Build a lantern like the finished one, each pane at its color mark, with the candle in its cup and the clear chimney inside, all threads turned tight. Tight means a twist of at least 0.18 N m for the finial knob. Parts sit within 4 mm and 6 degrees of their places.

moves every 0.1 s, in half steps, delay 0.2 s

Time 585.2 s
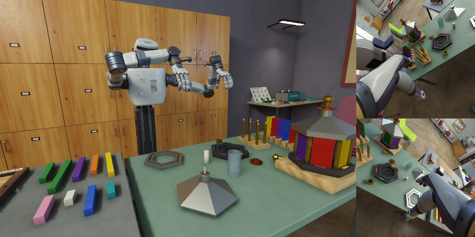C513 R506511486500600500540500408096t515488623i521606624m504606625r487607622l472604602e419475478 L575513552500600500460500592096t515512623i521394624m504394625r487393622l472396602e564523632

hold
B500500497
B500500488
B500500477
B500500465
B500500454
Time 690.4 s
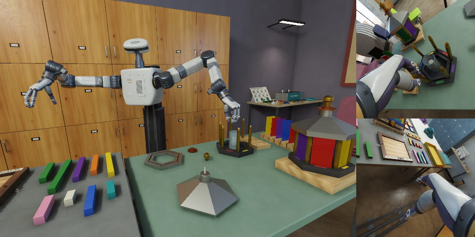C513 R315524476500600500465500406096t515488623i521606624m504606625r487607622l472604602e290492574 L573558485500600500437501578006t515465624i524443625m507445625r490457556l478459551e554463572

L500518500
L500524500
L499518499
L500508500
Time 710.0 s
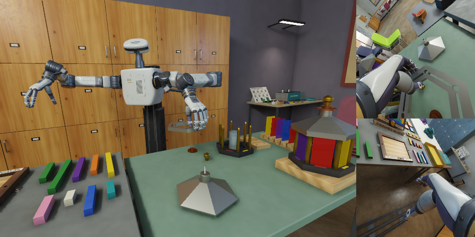C513 R315524476500600500465500406096t515488623i521606624m504606625r487607622l472604602e290492574 L521551433499600501456498590029t516476624i521432625m504432625r487433622l472435609e557493526

L617488532
L616488530e505450557
L617486532e504462555
L617486532501500501500
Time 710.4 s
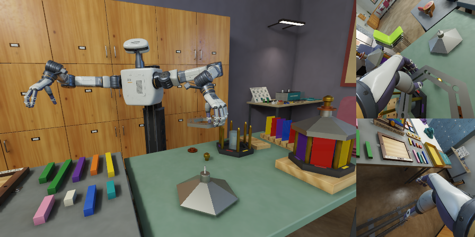C513 R315524476500600500465500406096t515488623i521606624m504606625r487607622l472604602e290492574 L540549438499600502456497590029t516476624i521432625m504432625r487433622l472435609e559483536

L616488533
L613492530503500500500
L605498527
L570518518
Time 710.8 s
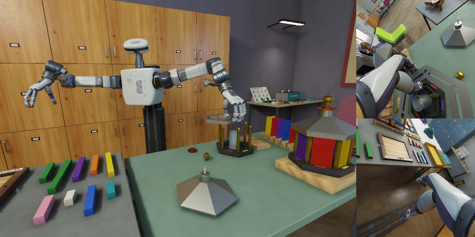C513 R315524476500600500465500406096t515488623i521606624m504606625r487607622l472604602e290492574 L566546446498600503456497590029t516476624i521432625m504432625r487433622l472435609e559475547

L535536512t499466486i499519494m500509497r501505499
L508532503
L500514500
hold
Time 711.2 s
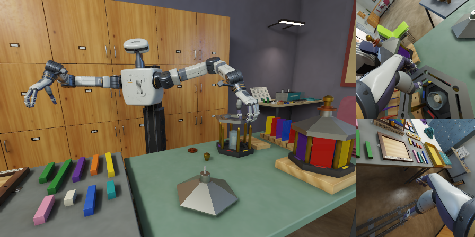C513 R315523476500600500465500406096t515488623i521606624m504606625r487607622l472604602e290492574 L578551449498600503456496590029t516476624i521432625m504432625r487433622l472435609e560476547

hold
hold
hold
hold
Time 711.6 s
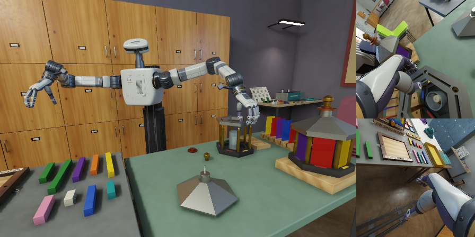C513 R315523476500600500465500406096t515488623i521606624m504606625r487607622l472604602e290492574 L578552449499600503456496590029t515476624i521432625m504432625r487432622l472435609e560476547

L500502500501504499500
L499504501502506496500
L497512500
L499516499
L499524499
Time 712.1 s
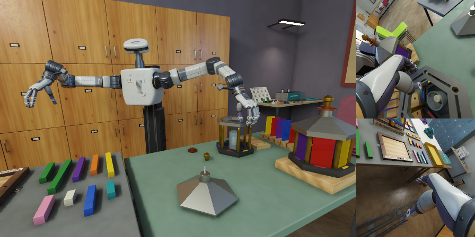C513 R315524476500600500465500406096t515488623i521606624m504606625r487607622l472604602e290492574 L578553449501600504459497591029t515476624i521432625m504432625r487432622l472435609e560476547

L500524500
L500518503
L500506500
L500500500
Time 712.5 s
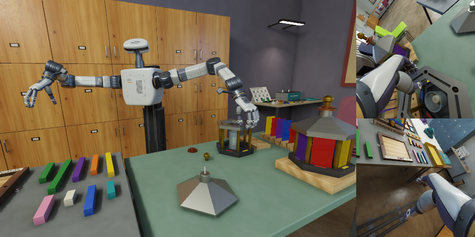C513 R315524476500600500465500406096t515488623i521606624m504606625r487607622l472604602e290492574 L578557449501600504459497591029t515476624i521432625m504432625r487432622l472435609e560477546

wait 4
L499500501t500482495i500510498m500505499r501503499
Lt500501500i500501500m500501500r500501500
Lt500502500i500498500m500498500r500498500l500498500
Lt500503500i500496500m500496500r500495500l500495500
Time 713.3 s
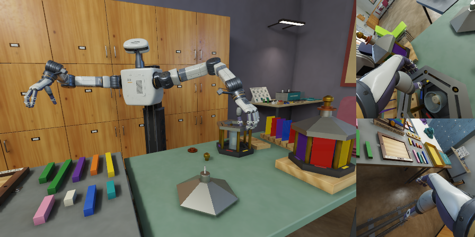C513 R315524476500600500465500406096t515488623i521606624m504606625r487607622l472604602e290492574 L578558449501600504459497591030t515476624i521432625m504432625r488432622l472435609e560477545

Lt500509499i500489500m500489500r500490500l500487500
Lt500510500i500488500m500489500r500489500l500487500
Lt500506500i500493500m500494500r500493500l501490500
Li500499500l501495500
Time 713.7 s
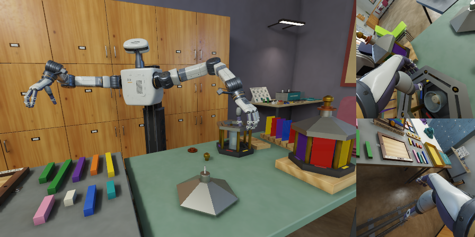C513 R315524476500600500465500406096t515488623i521606624m504606625r487607622l472604602e290492574 L578557449500600504459496591044t515483624i521424625m504424625r488425622l472426609e560477545

Lt500499500
Ll500499500
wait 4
L500484500
L500460500
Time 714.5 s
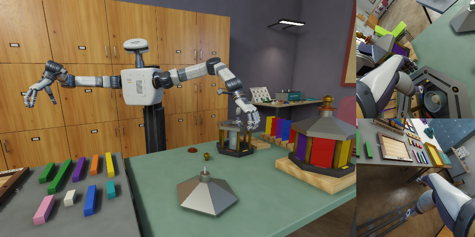C513 R315524476500600500465500406096t515488623i521606624m504606625r487607622l472604602e290492574 L578557449500600504459496591051t515486624i521421625m504421625r488420622l473418609e560477545

L486438496499506501500
L458434492499514501500
L430438488497522500500
L412448482497526500500
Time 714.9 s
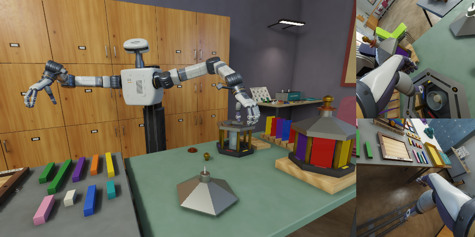C513 R315524476500600500465500406096t515488623i521606624m504606625r487607622l472604602e290492574 L576549448500600504461497592051t515486624i521421625m504421625r488420622l473418609e560476547

L405456481499528501500
L402458480499530501500
L402458480499530501500
L403458482499530501500
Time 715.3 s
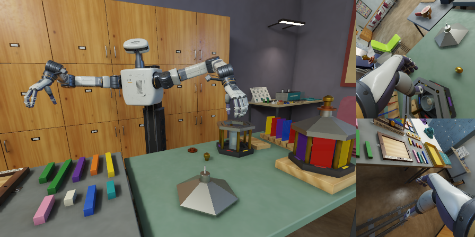C513 R315524476500600500465500406096t515488623i521606624m504606625r487607622l472604602e290492574 L557539445501600502480498598051t515486624i521421625m504421625r488420622l473418609e560475548

L402460480499530501500
L403460482499530501500
L415464483499526501500
L431470486499520501500
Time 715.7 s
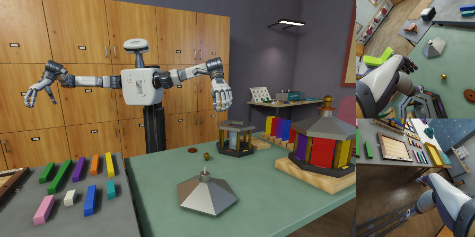C513 R315524476500600500465500406096t515488623i521606624m504606625r487607622l472604602e290492574 L538530441501600501500499600051t515486624i521421625m504421625r488420622l473418609e560478544

L454480490499514501500
L478490496
hold
hold
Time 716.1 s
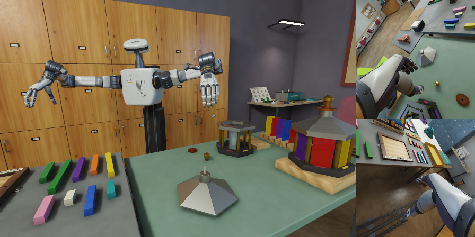C513 R315524476500600500465500406096t515488623i521606624m504606625r487607622l472604602e290492574 L528526439500600500510500599051t515486624i521421625m504421625r488420622l473418609e560480540

hold
B497503500
B490510500
B480521500
B470531501
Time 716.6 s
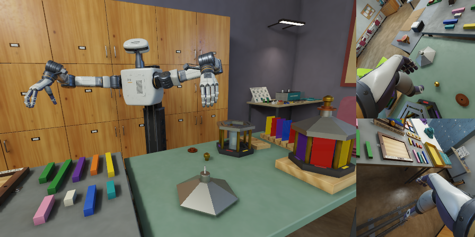C513 R316524477500600500465500406096t515488623i521606624m504606625r487607622l472604602e292492575 L529526439500600500510500599051t515486624i521421625m504421625r488420622l473418609e562480541

B462539501
B459543501
B460542501
B463538501
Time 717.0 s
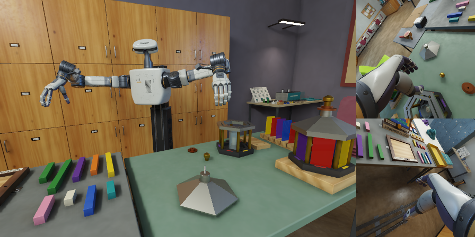C513 R337523485500600500465500406096t515488623i521606624m504606625r487607622l472604602e312492583 L550526448500600500510500600051t515486624i521421625m504421625r488420622l473418609e581480550

B470530500
B480521500
B491510500
L493500495501500499500
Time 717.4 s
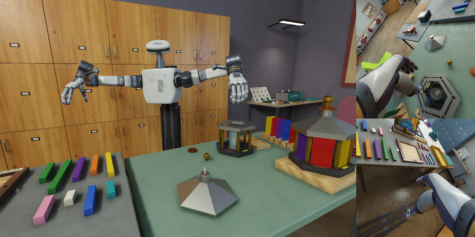C513 R355523493500600500465500406096t515488623i521606624m504606625r487607622l472604602e329492590 L568526457500600499510501600051t515486624i521421625m504421625r488420622l473418609e599480558

hold
hold
hold
hold
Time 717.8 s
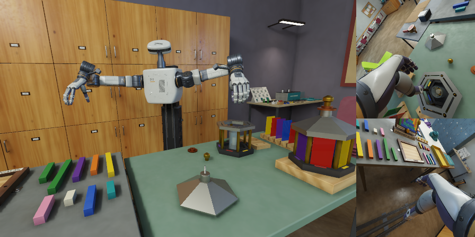C513 R354524492500600500465500406096t515488623i521606624m504606625r487607622l472604602e330492590 L567526456500600500510500600051t515486624i521421625m504421625r488420622l473418609e599480558

hold
hold
L497500500
hold
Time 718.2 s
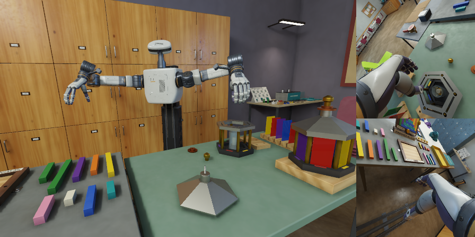C513 R355524493500600500465500406096t515488623i521606624m504606625r487607622l472604602e330492590 L568526456500600500510500600051t515486624i521421625m504421625r488420622l473418609e599480558

hold
hold
Lt500501500i500497500m500499500
Lt500508501i501489501m501493501r500508498l501504500
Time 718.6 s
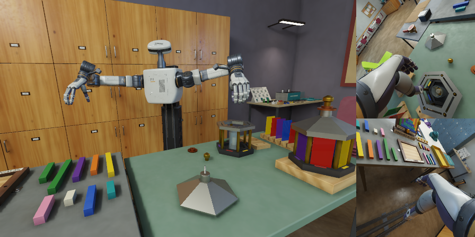C513 R355523493500600500465500406096t515488623i521606624m504606625r487607622l472604602e330492590 L568526456500600500510500600051t515486624i521421625m504421625r488420622l473418609e599480558

Lt500518501i501482501m502484501r501528483l503522495
Lt500521499i502482499m502478500r502539458l506541475
Lt500518498i502485498m502480499r502528451l505536458
Li501491498r501511467l502519460
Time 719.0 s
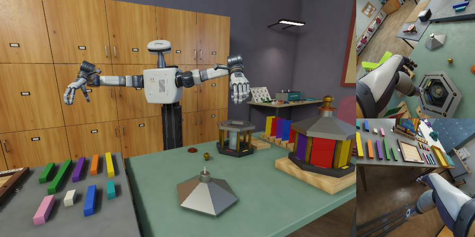C513 R355524493500600500465500406096t515488623i521606624m504606625r487607622l472604602e330492590 L568526456500600500510500600083t515502625i523403626m505406626r489450603l476443603e599480558

Ll501503475
Ll501500493
L501500501t500494501i500503501m500503500r500499496l501499496
L520506514500498500500t500483502i500512501m500512500
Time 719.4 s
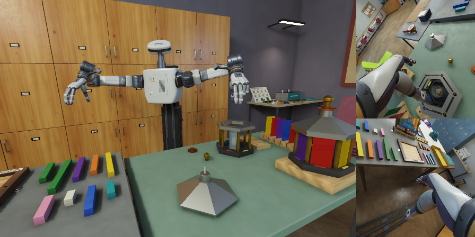C513 R355524493500600500465500406096t515488623i521606624m504606625r487607622l472604602e330492590 L568526456500600500510500600096t515512623i524394624m506394625r490461570l479462562e599480558

L545514529500494500500t500484501m500512500
L572520548500490500500t500488500i500511500m500512500
L587526559500488500500t500489500i500510500m500512500
L596528565500486500500t500486500i500511500m500512500
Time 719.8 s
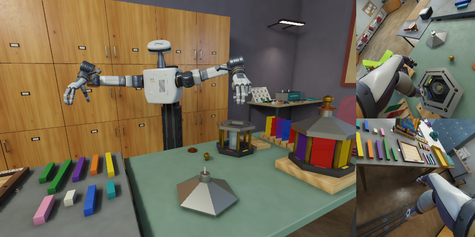C513 R355524493500600500465500406096t515488623i521606624m504606625r487607622l472604602e330492590 L575528461500600500506500600074t515495625i524407626m506406625r490460567l479461560e599476565

L596530565500486500500t500485500i500511500m500512500
L597528566500486500500t500489500i500511500m500512500
L597528566500486500500t500491500i500512500m500512500
L598528565500486500500t500492500i500512500m500512500
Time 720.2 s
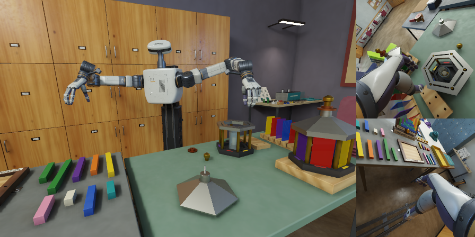C513 R355524493500600500465500406096t515488623i521606624m504606625r487607622l472604602e330492590 L594534474500600500497500600044t515480625i524421626m506422625r490460567l479461560e598471579

L598530565500486500500t500499499i500502499m500502499r500500499
L596530565501486499500t501487497i499507498m500506498r500500497l500500498
L596530565501486499500t500499500i500502500m500501500r500500499l500500499
L596528565500486500500t501488497i500509499m500508498r500500498l500500499
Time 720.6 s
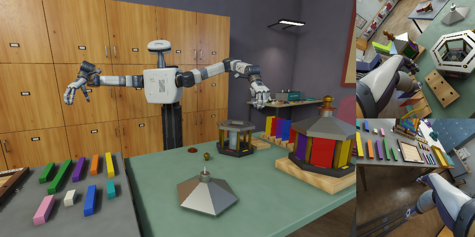C513 R355524493500600500465500406096t515488623i521606624m504606625r487607622l472604602e330492590 L613540486500600500488500599027t515473624i523430625m506431625r490460566l479461559e597473589

L597528563500486500500t502480492i499512497m499512496r500500497l500500498
L594530563500486500500t500501500i501500500m500500501r500500501l500500501
L590532559501488499500t500497500i500501500m500501501r500500499l501500500
L567540545501490499500t498515505i501494502m501494503r500500502l500500502
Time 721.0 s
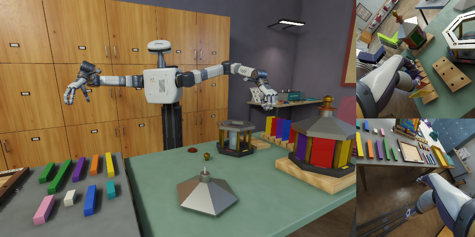C513 R355523493500600500465500406096t515488623i521606624m504606625r487607622l472604602e330492590 L631545499500600500478500598001t517457619i523441623m506441622r490460564l478461558e597478596

L537548523i500497501
L511538506m500497501l500500501
Lr500500501
hold
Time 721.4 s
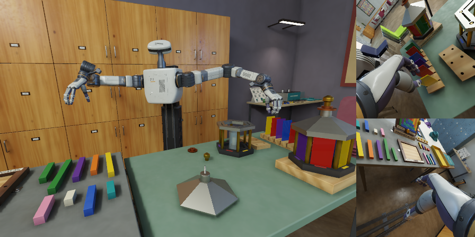C513 R355523493500600500465500406096t515488623i521606624m504606625r487607622l472604602e330492590 L640553505500600500474500597020t515470624i524435625m507435625r490460566l478461559e598483597

L499500501
hold
hold
hold
